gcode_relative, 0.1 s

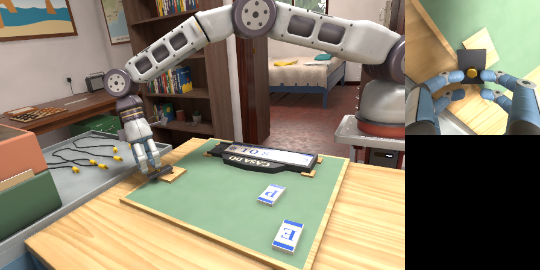R 791 -528 35, 9 26 -96, 49 83 28, 25, tips 18 -21 131, 18 20 130, -18 21 130, -18 -21 131. Base. Camera 1200 -4 369, -73 -58 -36, -58 81 -12

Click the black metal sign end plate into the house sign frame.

G91 G1 X-0.2 Y0.7 Z-2.7 A0.1 B0.1 C0.1 S19.8
M100 (thumb) 0.0 3.0 0.0
M100 (index) 0.0 -2.7 0.0
M100 (middle) 0.0 -2.9 0.0
M100 (ring) 0.0 2.6 0.0
